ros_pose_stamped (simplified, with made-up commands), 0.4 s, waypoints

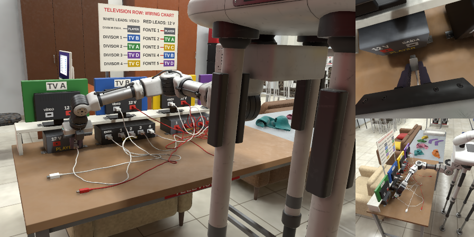R 820 354 43, 51 1 -86, 1 -100 0, 20. Base. Camera -395 611 467, 82 -52 -25, -53 -85 3
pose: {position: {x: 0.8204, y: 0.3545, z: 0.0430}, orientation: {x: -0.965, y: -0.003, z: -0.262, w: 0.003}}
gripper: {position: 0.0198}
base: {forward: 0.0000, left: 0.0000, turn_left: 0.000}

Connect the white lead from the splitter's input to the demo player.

pose: {position: {x: 0.8374, y: 0.3506, z: 0.0489}, orientation: {x: -0.965, y: -0.003, z: -0.262, w: 0.003}}
gripper: {position: 0.0000}
base: {forward: 0.0000, left: 0.0005, turn_left: 0.000}
